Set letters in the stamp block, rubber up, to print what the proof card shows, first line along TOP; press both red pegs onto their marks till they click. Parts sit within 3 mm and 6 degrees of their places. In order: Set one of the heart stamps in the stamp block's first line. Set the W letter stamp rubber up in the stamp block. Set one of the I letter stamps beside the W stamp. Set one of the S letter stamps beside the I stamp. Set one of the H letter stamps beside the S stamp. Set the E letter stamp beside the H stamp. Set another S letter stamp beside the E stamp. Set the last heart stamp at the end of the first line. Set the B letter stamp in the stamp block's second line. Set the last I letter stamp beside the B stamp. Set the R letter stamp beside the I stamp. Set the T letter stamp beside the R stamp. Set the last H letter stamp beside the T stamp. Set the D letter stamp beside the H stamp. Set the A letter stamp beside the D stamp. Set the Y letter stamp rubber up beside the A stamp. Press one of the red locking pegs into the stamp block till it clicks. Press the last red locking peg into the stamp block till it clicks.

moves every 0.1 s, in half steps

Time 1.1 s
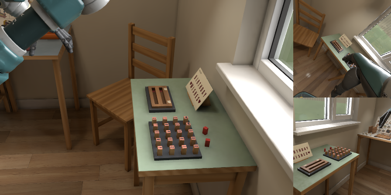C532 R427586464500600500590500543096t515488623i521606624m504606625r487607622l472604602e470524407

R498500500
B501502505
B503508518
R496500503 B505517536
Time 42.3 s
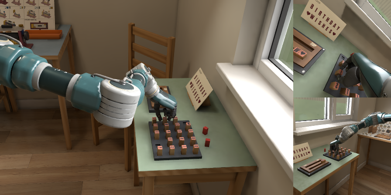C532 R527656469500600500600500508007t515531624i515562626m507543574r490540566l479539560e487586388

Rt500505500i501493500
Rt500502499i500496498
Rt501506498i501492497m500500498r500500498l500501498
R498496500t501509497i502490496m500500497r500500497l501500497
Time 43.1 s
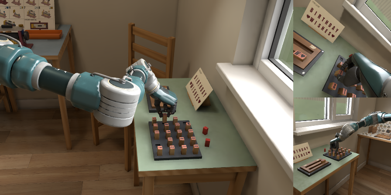C532 R526650469500600500600500508004t515532624i516559625m507544570r490540561l479540555e487584387

R490440546m500500497r500500497l500500498
R485458575e517492564
R482478598m500500497r500501497l500501498e517504589
R481490604e512510599
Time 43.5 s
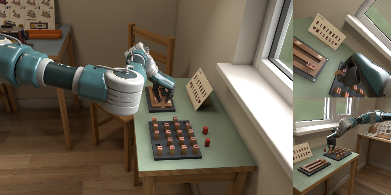C532 R524641483500600500600500508004t515532624i516559625m507544567r491541558l479540553e490583398

R477498606m500500497r499501498l500501498e506514600
R479496604500500500500e501512603
R479500596e495510594
R482508583m500501498r500502499e490512582
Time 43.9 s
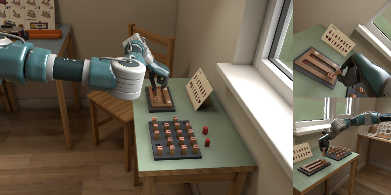C532 R520641504499600500600501508004t515532624i516559625m507544564r490541557l478541551e490585419

R486524555e490514556
R492536527
R495540505
R496530499
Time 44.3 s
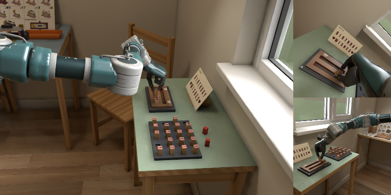C532 R519648511500600500600501508005t515532624i516559625m507545562r490543556l478541551e488588427

R497516496
hold
hold
hold
R498500498500500502500
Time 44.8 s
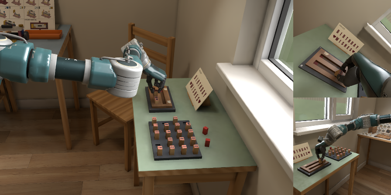C532 R519650511500600500600500508005t515532624i516559625m507545562r490543556l478541551e488589426

R500502498501502504500
R500504500501502506500
R498506500501502504500
R496508501
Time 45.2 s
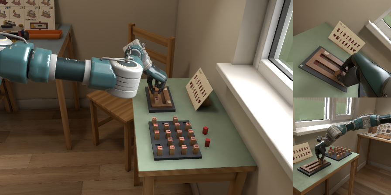C532 R519651511496600500600504507005t515532624i516559625m507545562r490543556l478541551e488590426

R496508501
R498508498
R497510496
R497510494
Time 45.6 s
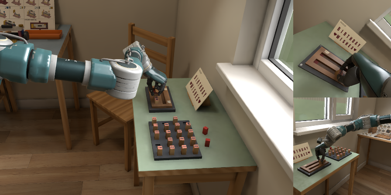C532 R519653510496600500600504507005t515532624i516559625m507545562r490543556l478541551e488591426

R497508494
R499506494
R497508496
R498506498
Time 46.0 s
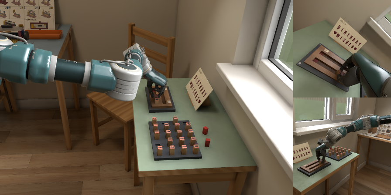C532 R519655509496600500600504507005t515532624i516559625m507545562r490543556l478541551e488592426

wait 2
Rt500507498i501493498
Rt500503499i500497499
Rt500499500i500501500
Rt500499500i500501500
Rt500498500i500502500
Rt500498500i500502500
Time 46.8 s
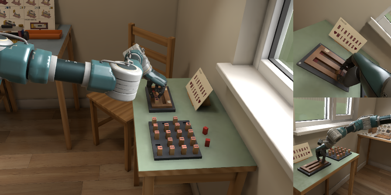C532 R519656509496600500600503507008t515530624i516561626m507545562r490543556l478541551e488592426

Rt500497500i499503500
Rt500499500i499503500m500500502r500499502l500499502
Rm500499507r500499504l500498505
Rm500499505r500497505l500499504
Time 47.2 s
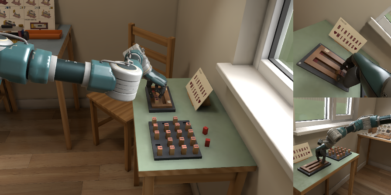C532 R519655509496600500600503507011t515529624i515565626m507544567r490542559l478540554e488592426

Ri500501500m499499507r500498506
R498484498m499500505r500500504l500500502
R497468496m500500505r500501503
R495456482500500498500r500500502
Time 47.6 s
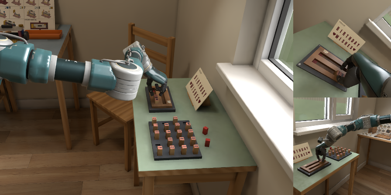C532 R519651509497600500600503507011t515529624i515566626m506543573r490541564l478540557e488591425

R495456462m500500502l501500502e510476460
R492468432500500498500r500499501e512476430
R491484406500498498500r500500501
R488498391l500500501
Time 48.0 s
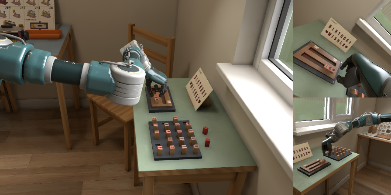C532 R518646494499600500600501508011t515529624i515566626m506543574r490540566l479540558e490587412

R488500391500498498500
R489504395
R489508398
R493520420
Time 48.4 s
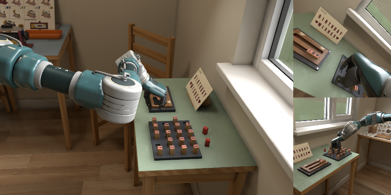C532 R517648473500600500600500508011t515529624i515566626m506543574r490540566l479540559e488585391

R492536447500500500500
R495542477e493504483
R497538492e498506498
R498522500e501504504
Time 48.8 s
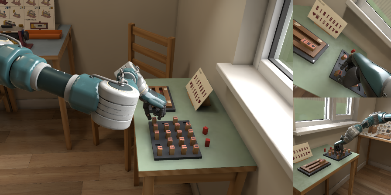C532 R516656468500600500600500508011t515529624i515566626m506543574r490540566l479540559e487585385

hold
hold
hold
hold
Rt500505500i500494500
